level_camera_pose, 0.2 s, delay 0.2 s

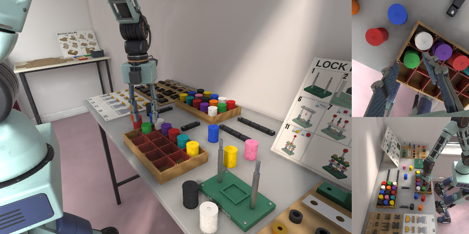R -122 314 675, 0 100 0, 98 0 -20, 54. Base. Camera 1184, -2 43 90, 100 5 0
R469579419500600500598500480054 B500500500

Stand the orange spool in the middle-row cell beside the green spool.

R462575436500600500598500480056
